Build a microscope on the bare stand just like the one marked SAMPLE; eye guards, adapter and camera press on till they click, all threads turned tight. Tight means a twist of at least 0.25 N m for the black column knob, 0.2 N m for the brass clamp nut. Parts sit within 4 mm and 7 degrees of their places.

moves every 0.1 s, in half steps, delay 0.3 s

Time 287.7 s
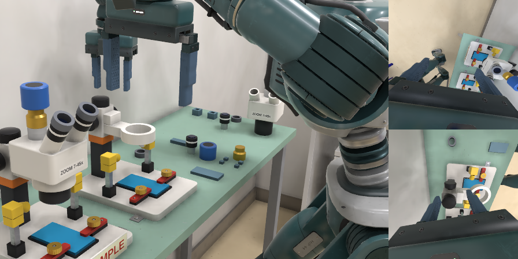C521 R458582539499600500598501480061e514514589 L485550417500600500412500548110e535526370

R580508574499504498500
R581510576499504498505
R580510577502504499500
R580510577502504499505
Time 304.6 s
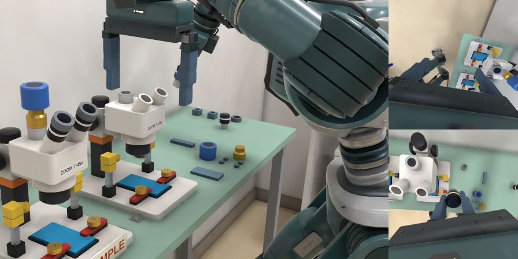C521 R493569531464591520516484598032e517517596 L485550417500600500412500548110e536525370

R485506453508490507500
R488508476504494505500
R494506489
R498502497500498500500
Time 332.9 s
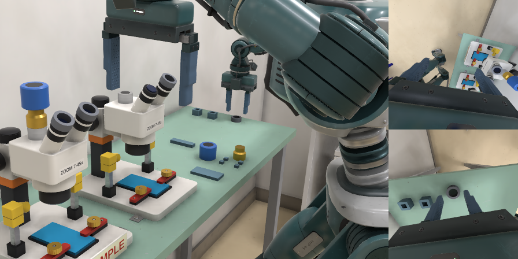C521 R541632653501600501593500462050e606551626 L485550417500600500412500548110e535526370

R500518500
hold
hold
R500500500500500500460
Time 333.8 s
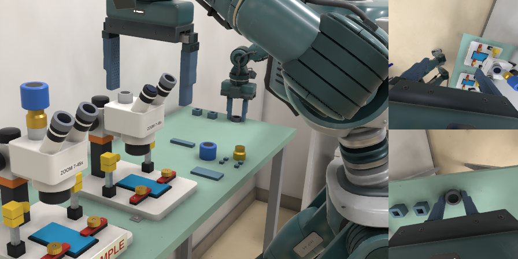C521 R542638653501600501593500462035e604550627 L485550417500600500412500548110e535526370

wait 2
R498474497500498500500e515508493
R494448489500496500500
R480440462502486503500
R465446433505474503500
R455446418508468504500
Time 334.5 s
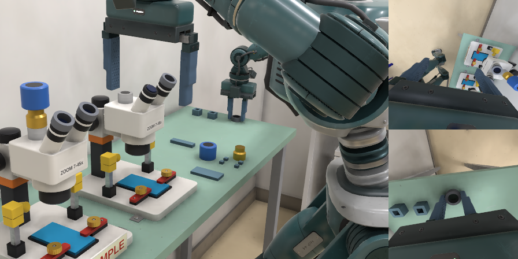C521 R541635653500600501593500463035e606551626 L485550417500600500412500548110e535526370

R454446417508468504500e494502502
R455448415507468505500e488504504
R457450417507470505500e481502508
R455448415505468503500
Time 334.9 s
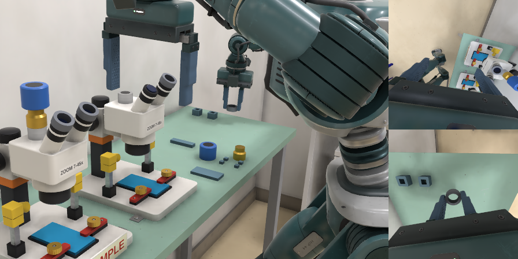C521 R534623639497600506598504481035e608551625 L485550417500600500412500548110e535526370

R454448417505468503500
R454450417507468505500
R455450418507470505500
R454448417507468505500
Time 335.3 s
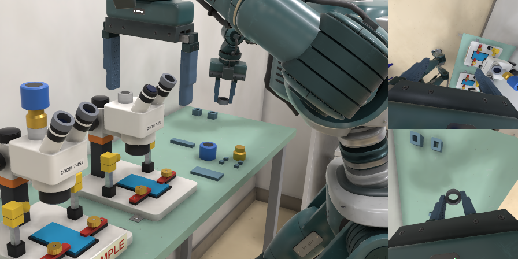C521 R524611621492599509600507504035e601550628 L485550417500600500412500548110e535526370

R454448417507468505500
R455448415507468505500
R457450417505468503500
R454448417505468503500
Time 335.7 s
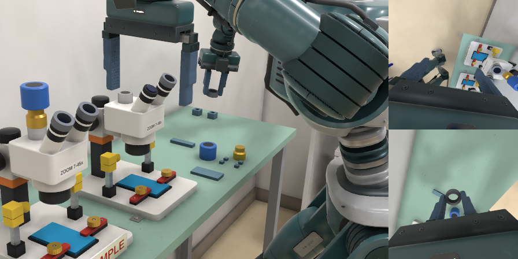C521 R514600603486598512596510528035e586546632 L485550417500600500412500548110e535526370

R453448415508470504500e396452491
R454448417508470504500e393450478
R454446417511468504500e393450468
R455450418510470503500e398450459
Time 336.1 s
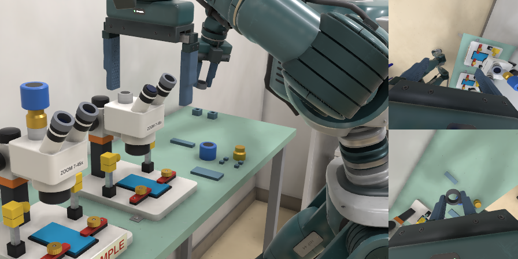C521 R505589585480597513586511550035e565538631 L485550417500600500412500548110e535526370

R455450418511470501500e403446449
R452448418512470503500e409446440
R454446417512470503500e416450434
R454446417512470503500e424452427
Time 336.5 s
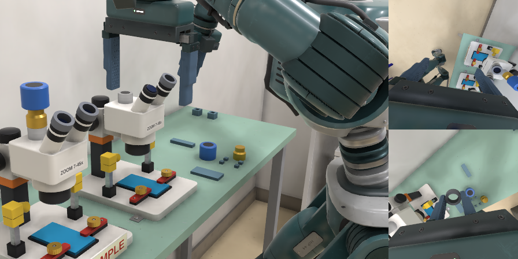C521 R495578567475596515573508568035e543527622 L485550417500600500412500548110e535526370

R453448415512470503500e433454423
R454448417512470503500
R455448415512470503500
R460454412514468502500
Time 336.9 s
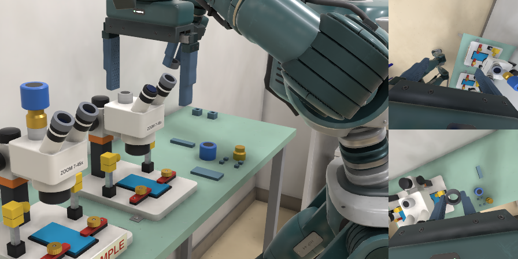C521 R485567548470594519556501583035e527516607 L485550417500600500412500548110e535526370

R470468408514468502500
R490488403517468502500
R507508403517468502500
R524526404517468502500
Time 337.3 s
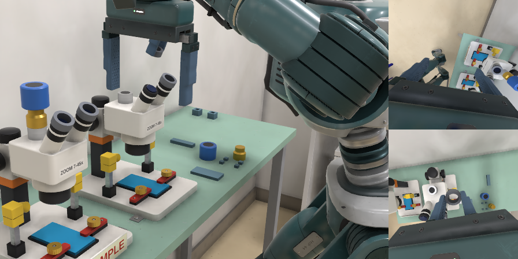C521 R477557530465591521535493593035e516509588 L485550417500600500412500548110e535526370

R531538414516470500500
R527540435511478501500
R516536459507486499500
R507524479504492499500
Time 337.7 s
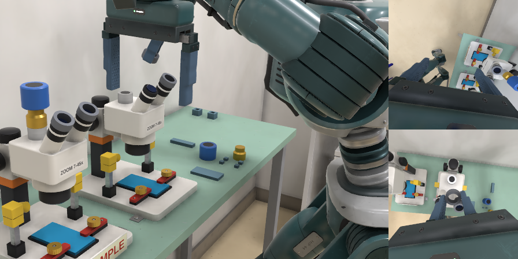C521 R479559509458588523513481597035e510507569 L485550417500600500412500548110e535526370

R503510490
hold
R500500500
hold
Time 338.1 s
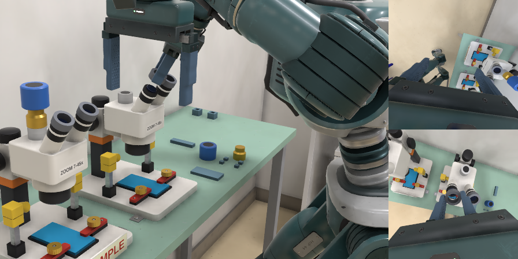C521 R483566501456587524504475597035e508509563 L485550417500600500412500548110e535526370

hold
R500500500
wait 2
R492514503
R485526507
R486526508
R489522506
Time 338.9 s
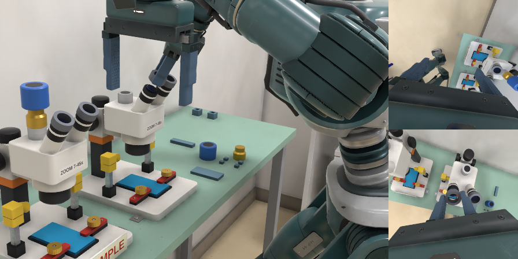C521 R483566501456587524504476597035e508509563 L485550417500600500412500548110e535526370

R491520505
R489520506
R486528508
R483534511e497510505
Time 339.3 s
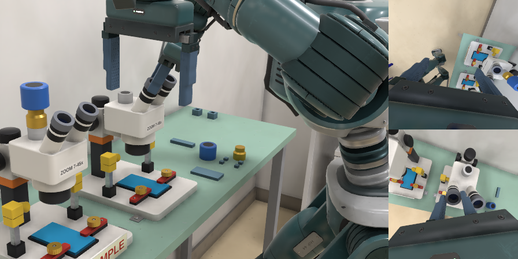C521 R480571502456587524504476597035e507511564 L485550417500600500412499548110e535526370

R483536511
hold
R485534510500500497500
R485532510
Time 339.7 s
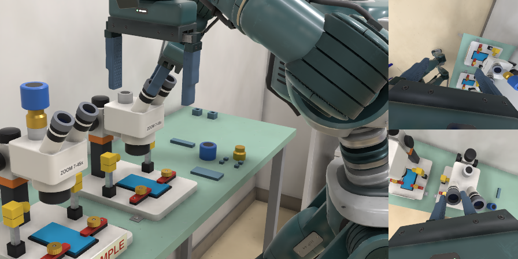C521 R480571502455586523504476597035e507511564 L486550417499600500412499548110e535526370

hold
hold
R492516506
R500502503
R504494499
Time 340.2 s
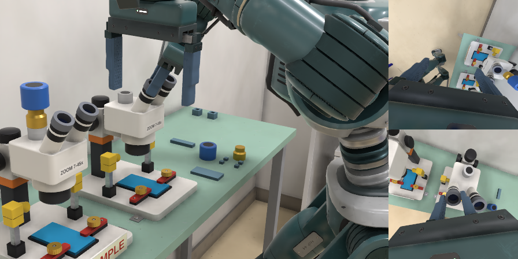C521 R480572502454586523504476597035e507511564 L486550417499600500412499548110e535526370

R508486497
hold
R504494499
hold
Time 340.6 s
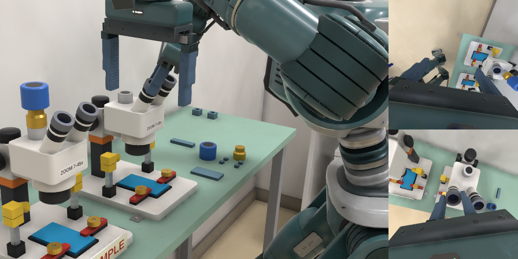C521 R480570502456587523504476597035e508510564 L485550417500600500412500548110e535526370

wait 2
R497508502
R495514504500500500511
R495512504
hold
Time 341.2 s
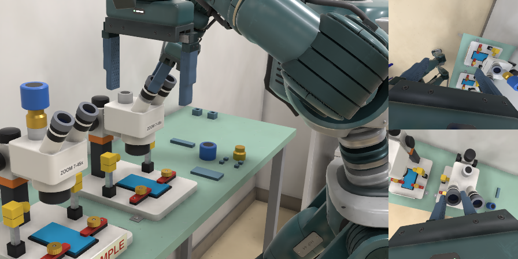C521 R480570502455586523504476597035e508510564 L485550417500600500412500548110e535526370

hold
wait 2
R513478497499500498500
R528458500498502497500
R545466533493506491500
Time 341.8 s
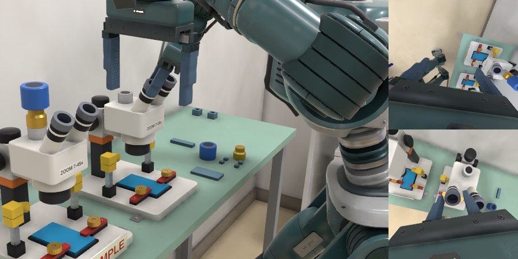C521 R480571503455586523504476597046e507511564 L485550417500600500412500548110e535526370

R556490570485512481500
R562502594480516478500
R563508598480516478500
R562518594480516475500
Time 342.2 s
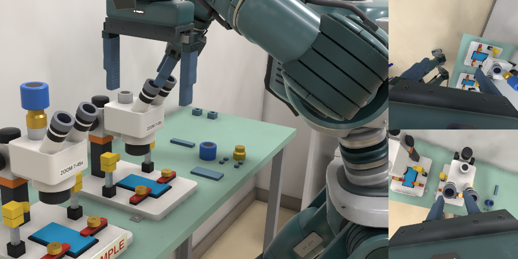C521 R487565507460589521505479598046e510509574 L485550417500600500412499548110e535526370

R560530591483518472503
R557548588485518471500
R553562583485518471500e565558594
R549574574485518471500
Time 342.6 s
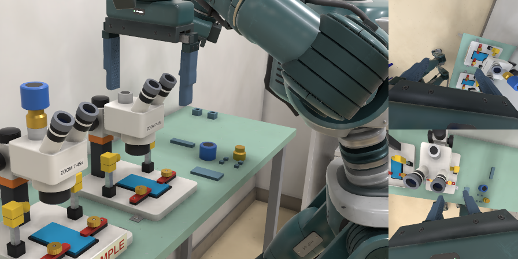C521 R499568527478597510514493599047e520517599 L485550417500600500412499548110e535526370

R545580566486518473500
R541584562488516472500
R540584563488516472500
R540582563489516473500
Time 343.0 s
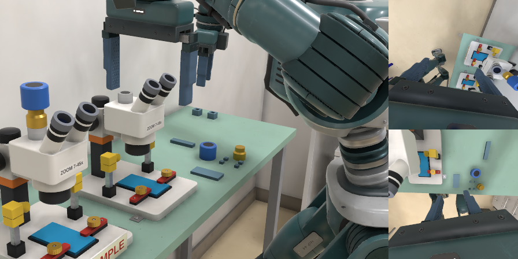C521 R510581544499600501526500596049e533530618 L485550417500600500412499548110e535526370

R540582563489516473500
R539582561487516474500
R537582560487516474500
R539582561489516473500
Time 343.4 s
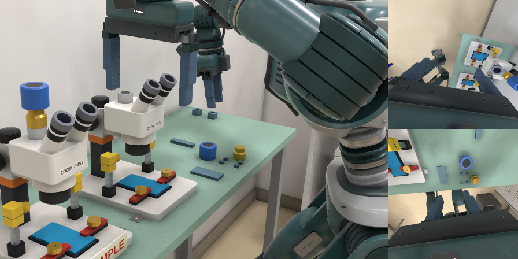C521 R519599558520598491538501593049e550543627 L485550417500600500412499548110e535526370

R536578558490516475500
R531566542492512481500
R523552523494508489500
R513530510
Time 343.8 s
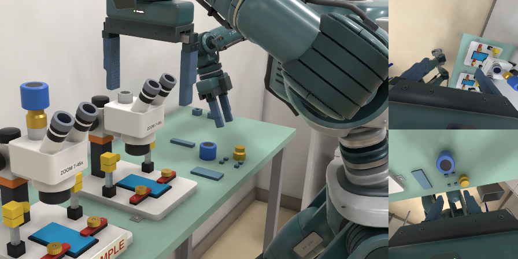C521 R527617571536591479549501587049e563549631 L485550417500600500412499548110e535526370

R507514505500502497500
hold
R502502499
hold
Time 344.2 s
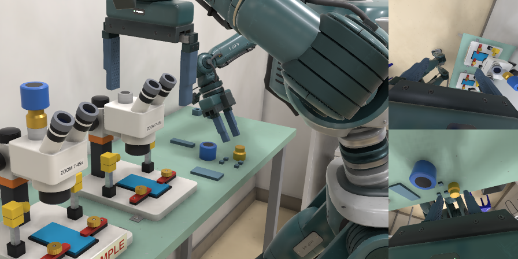C521 R531627576542587474553500585049e565550631 L485550417500600500412500548110e535526370

hold
hold
R506512495
R513526490e494502499
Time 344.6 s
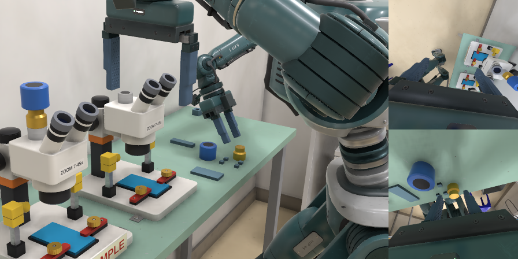C521 R532627576543587474554499584049e565551631 L485550417500600500412500548110e535526370

R516536488e492504499
R514536489e494508499
R517534489e497510500
R515530490e497508500
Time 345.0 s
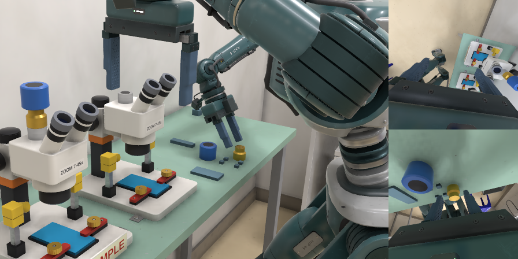C521 R534632574543587474553499584049e564551631 L485550417500600500412500548110e535526370

R509520495e497504500
Re497500500
R500500500
R500498500500500500460
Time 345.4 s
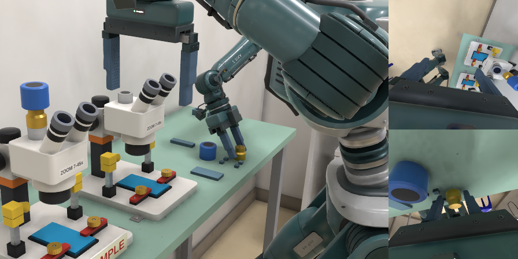C521 R537638572543587474553499585049e562553630 L485550417500600500412500548110e535526370

R500500500500500500460
R500500500500500500460
R500500500500500500464
hold
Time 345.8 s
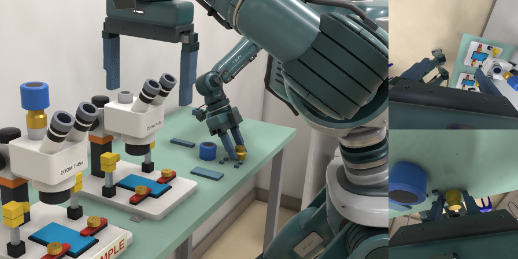C521 R537638572542587474553499585036e562553631 L485550417500600500412500548110e535526370

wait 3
R498474497
R489448493
R468432479
R446430464500498500500
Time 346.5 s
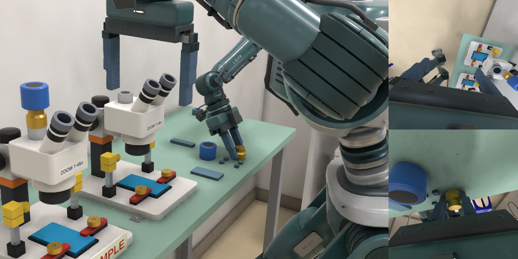C521 R537637572543587474553499585034e563552631 L485550417500600500412500548110e535526370

R432430457
R429430456500498500500
R428430455e423478474
R430432454500498500500
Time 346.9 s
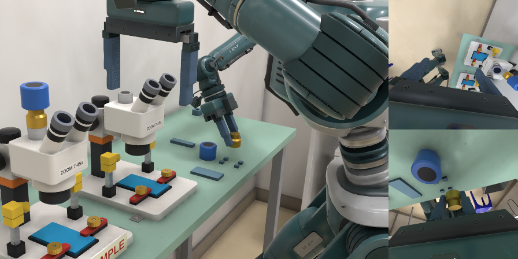C521 R529623567542587474553499585034e555550629 L485550417500600500412500548110e535526370

R430432454
R428430455498498501500
R429432456
R430430454500498500500
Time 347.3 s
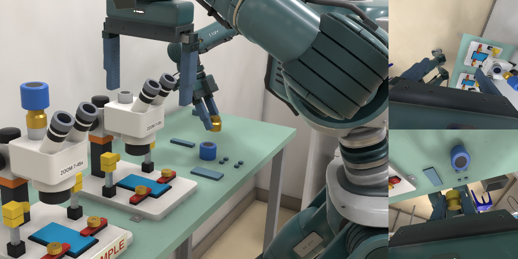C521 R514608557543587475552499585034e540545623 L485550417500600500412500548110e535526370

R430432454
R430432454500498500500
R429432456
R428430455498498501500
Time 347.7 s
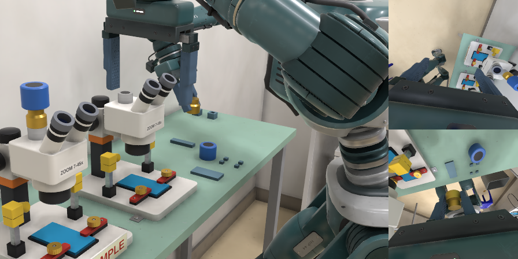C521 R498593547543587475551499586034e526540613 L485550417500600500412500548110e535526370

R429434452
R428440448500498500500
R423456441500498500500
R423476436
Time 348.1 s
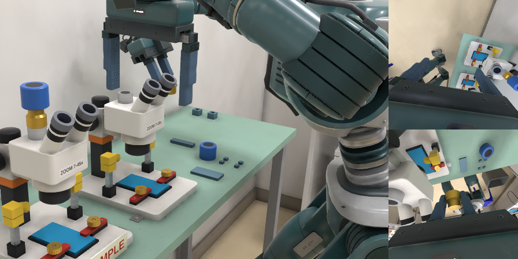C521 R483579537543587475550500587034e514534599 L485550417500600500412500548110e535526370

R439496446501498502500
R460510463
R477512480
R488508492
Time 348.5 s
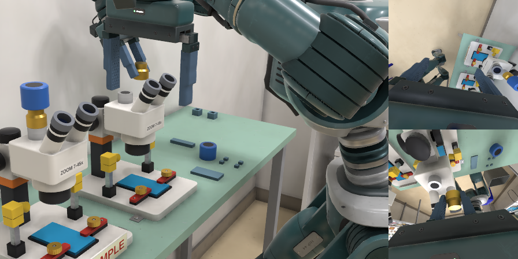C521 R468571524544587476548500587034e504531579 L485550417500600500412500548110e535526370

hold
hold
hold
hold
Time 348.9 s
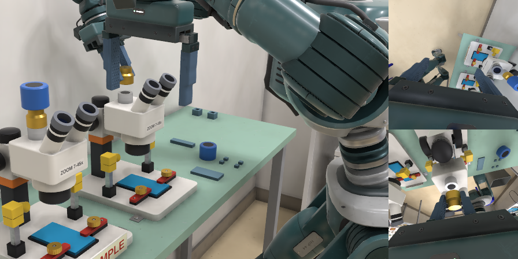C521 R464573520544587477548499588034e502532574 L485550417500600500412500548110e535526370

hold
R500514500
R500528500
R500532500
R500524500
R498520501500500503500
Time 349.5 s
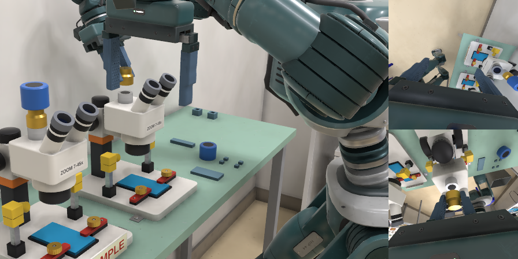C521 R464575520543587477548499588034e502533575 L485550417500600500412500548110e535526370

R498528501501500504500
R498536501504500505500
R498544501505500503500
R498544501
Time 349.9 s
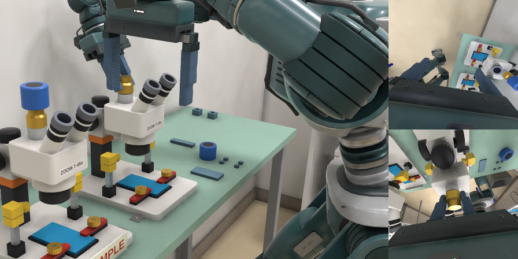C521 R464578520543587476548501588034e502534576 L486550417499600500412499548110e535526370

R498544501
hold
hold
R498526501503502500500
